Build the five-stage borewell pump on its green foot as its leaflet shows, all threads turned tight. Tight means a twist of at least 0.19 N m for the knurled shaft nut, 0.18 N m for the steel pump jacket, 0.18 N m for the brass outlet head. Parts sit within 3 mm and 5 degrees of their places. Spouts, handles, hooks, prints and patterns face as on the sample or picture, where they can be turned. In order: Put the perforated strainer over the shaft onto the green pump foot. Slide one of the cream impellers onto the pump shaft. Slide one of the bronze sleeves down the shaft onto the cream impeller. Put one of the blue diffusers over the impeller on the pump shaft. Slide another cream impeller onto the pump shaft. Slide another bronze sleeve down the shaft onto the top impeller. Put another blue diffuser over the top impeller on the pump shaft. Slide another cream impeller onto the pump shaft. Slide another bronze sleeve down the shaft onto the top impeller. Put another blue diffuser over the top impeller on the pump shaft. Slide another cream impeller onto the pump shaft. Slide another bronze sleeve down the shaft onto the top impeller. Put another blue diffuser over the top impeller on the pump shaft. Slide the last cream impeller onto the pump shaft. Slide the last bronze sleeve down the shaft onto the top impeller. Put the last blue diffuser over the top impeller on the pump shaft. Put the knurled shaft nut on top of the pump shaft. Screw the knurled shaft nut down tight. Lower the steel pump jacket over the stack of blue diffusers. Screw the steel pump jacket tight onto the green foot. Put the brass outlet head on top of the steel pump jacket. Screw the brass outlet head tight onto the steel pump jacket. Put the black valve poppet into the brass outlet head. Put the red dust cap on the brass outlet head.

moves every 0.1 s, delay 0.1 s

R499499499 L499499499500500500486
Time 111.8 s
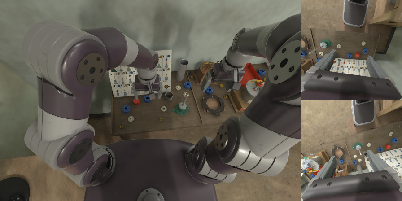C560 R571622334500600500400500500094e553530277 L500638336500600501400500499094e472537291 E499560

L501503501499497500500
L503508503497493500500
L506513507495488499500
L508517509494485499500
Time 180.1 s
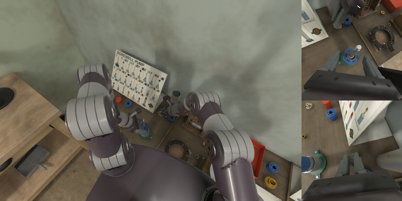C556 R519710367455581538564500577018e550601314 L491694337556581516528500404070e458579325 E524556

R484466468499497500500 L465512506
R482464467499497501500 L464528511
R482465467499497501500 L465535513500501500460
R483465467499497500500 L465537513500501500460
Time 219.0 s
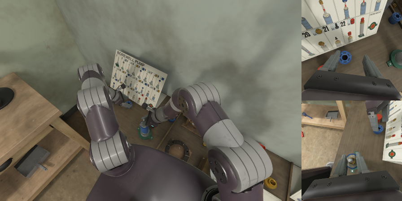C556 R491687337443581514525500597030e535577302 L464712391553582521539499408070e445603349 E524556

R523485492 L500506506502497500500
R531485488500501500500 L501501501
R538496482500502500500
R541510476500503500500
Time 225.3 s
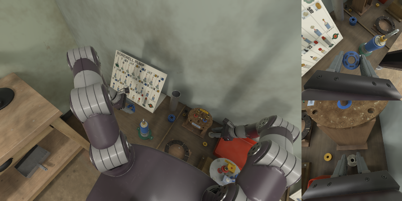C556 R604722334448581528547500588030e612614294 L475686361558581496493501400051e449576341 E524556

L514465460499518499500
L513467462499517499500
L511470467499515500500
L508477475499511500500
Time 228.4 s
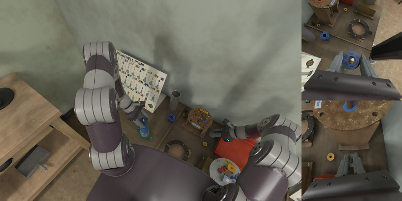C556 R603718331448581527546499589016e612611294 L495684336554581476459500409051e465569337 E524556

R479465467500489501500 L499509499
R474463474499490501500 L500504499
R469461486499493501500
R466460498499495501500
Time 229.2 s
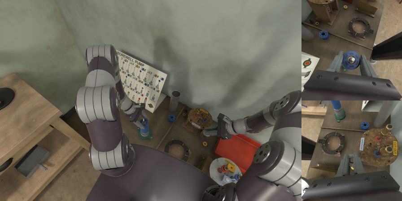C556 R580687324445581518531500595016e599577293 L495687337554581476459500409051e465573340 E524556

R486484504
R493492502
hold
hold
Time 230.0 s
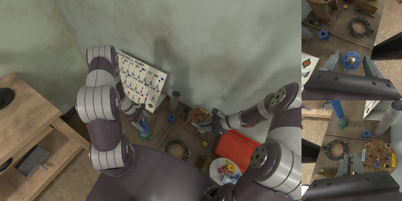C556 R570680326444581517528500596016e591569293 L495688336554581476459500409071e465574339 E524556

R452491503500496500500 L495493501
R447490504501495501500 L490488503
R446489504501495501500 L483480506
R446489504500495501500 L476475509
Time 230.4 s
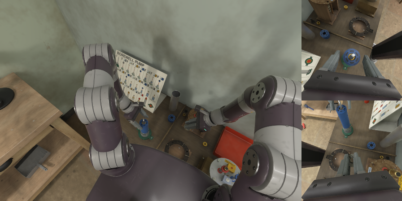C556 R549677328443581513522500598016e577565296 L492685338554581476459500409071e463571338 E524556

R445489504500495501500 L466478506
R445490504501495501500 L457486503
R447490504501496501500 L452493499
R447489504500496501500 L449498497
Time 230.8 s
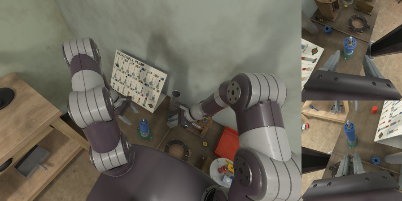C556 R526673330443581509515500599016e561562297 L477677340554581476460500409071e454565334 E524556

R450490503500496501500 L451500497
R455491503500496501500 L456500497
R467493502500497501500 L467500497
R479495502501498501500 L480499497
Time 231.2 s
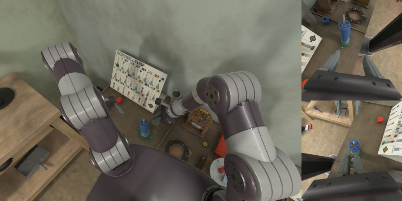C556 R506669332442581505509500600016e548561296 L457677340554581476460500408071e441567331 E524556

R491497500 L491499498
hold
hold
hold
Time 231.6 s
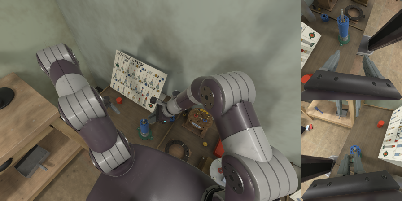C556 R502668332441581505508500600016e545561296 L453677340554581476459500409071e437567330 E524556

R493500502
R485500505
R479501508
R476502509
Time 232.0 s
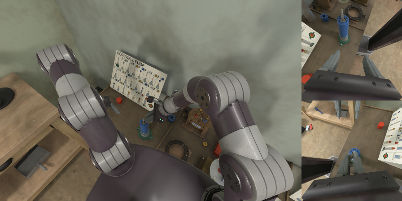C556 R498669334442581505508500600016e543562297 L453677340553581476459500409071e437567330 E524556

R482504506 L501499498
R492507502
R498509500
R501509499
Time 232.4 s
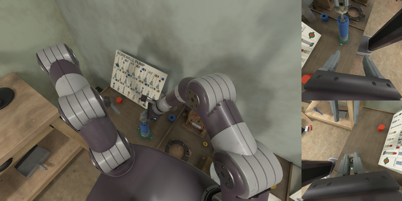C556 R491671337442581505508500600016e538566298 L453677339553581476459500409071e438567330 E524556

R501510498
R501511499
R500514499
R500517498
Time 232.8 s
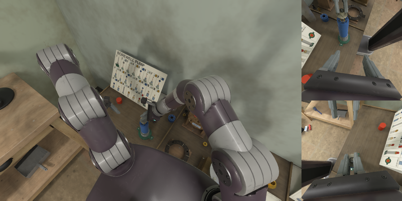C556 R491676337442581505508500600016e538569300 L453677339553581476459500409071e438567330 E524556

R500515499
R501511500
hold
R500505499500500499515
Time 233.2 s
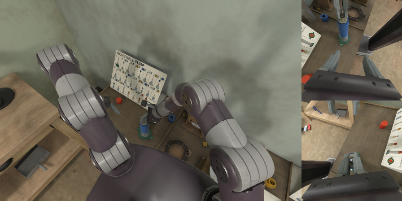C556 R491681337441580505508500600016e537574303 L453677340553581476459500409071e437567331 E524556

hold
R500503500
hold
hold
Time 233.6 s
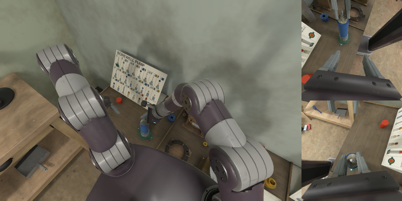C556 R491682337441581504508500600031e537575303 L453677340553581476459500409071e438567330 E524556

hold
R502501500
R506498499
R512493499 L502499500500500500460
R522485498 L507498500500500500460
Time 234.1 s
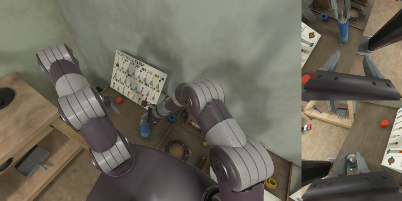C556 R492682337442581504508500600031e538574303 L453677340553581476459500409071e438567330 E524556

R530480494 L515495499501500501468
R535485483 L528492499501501502500
R537492472 L538490499501501503500
R538497466 L545489499502501503500
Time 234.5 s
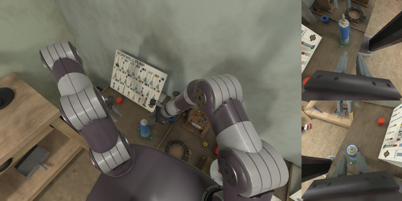C556 R504676334441581505508500600031e546567300 L460675340552582476459500409030e443565330 E524556

R538499463 L549488500502501503500
R538500462 L551487501502501503500
R537500463 L551487501502501503500
R535500465 L551489502502501503500
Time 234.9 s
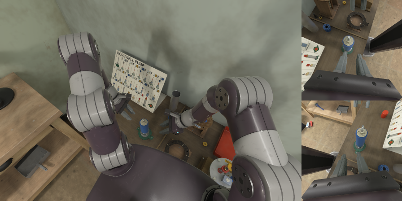C556 R519675319441581505508499600031e555563294 L479671340547585477457500410030e458557329 E524556

R531500468 L551492504502501503500
R523500476e519496499 L551498507502501504500e521497497
R515500484 L550503511503501504500
R507500492 L548510515503501505500
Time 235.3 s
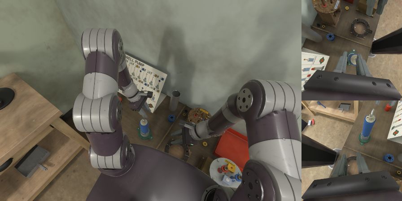C556 R532675307441581505508499600031e565561291 L501668343541589479455499411030e475554328 E524556

R502500496 L546515518503502505500
L543519519503502504500
L542520521504501504500
L542521521504501505500
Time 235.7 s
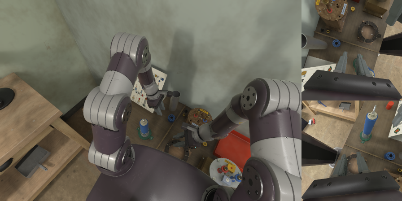C556 R534675305442581505508500600031e566560290 L521675350533592481453499412030e491560331 E524556

L543522522504502505500
L542522522504502505500
L542522521504502505500
L542522521504502505500
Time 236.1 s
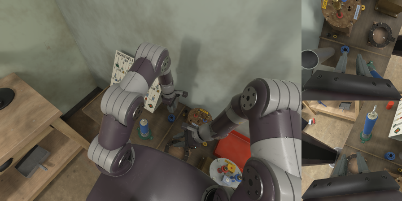C556 R534675305442581505508500600031e566560290 L540684359524596485450499413030e506571336 E524556

L541522522504502505500
L539521520504501504500
L535519518504501503500
L525514513504501502500
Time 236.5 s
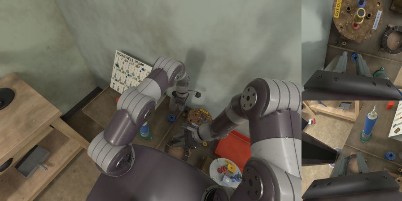C556 R533675305442581505508500600031e566560290 L557694368516598488448498415030e518587337 E524556

L516509509503501502500
L508503504
L501500501
hold
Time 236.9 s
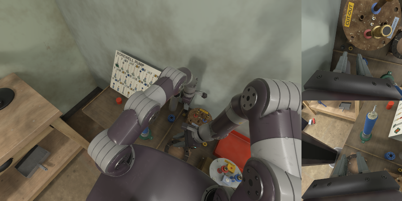C556 R533675305442581505508500600031e566560290 L565698372512599491447499415030e523597337 E524556

hold
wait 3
L499499500
hold
hold
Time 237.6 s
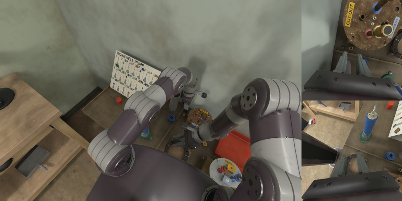C556 R533675305441581505508500600031e566560290 L565698372513599492447500415030e523597337 E524556

hold
L500506498
L501514497
L501522497
L501528498
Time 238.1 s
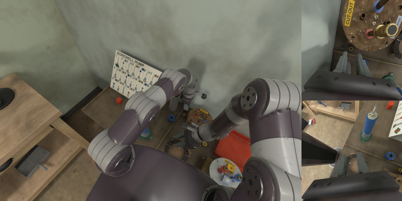C556 R533675305441581505508500600031e566560290 L565701372513599492447500415030e523599338 E524556

L500531498
L500530499
L499530499
L499529499
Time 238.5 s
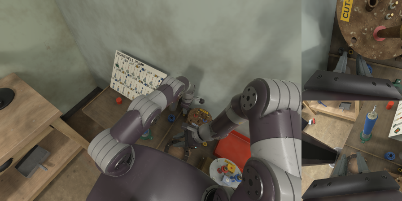C556 R533675305442581505508500600031e566560290 L566714372513599491447499415030e524612338 E524556

L499523499
L499518499
L499514499
L499512499
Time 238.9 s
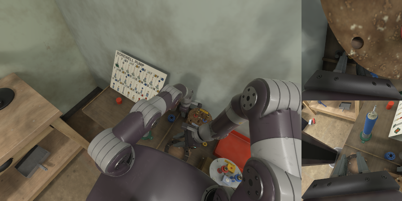C556 R533675305442581505508500600031e566560290 L566725372513599491447499415030e523623337 E524556

L500506499
hold
hold
L499499499500500500485
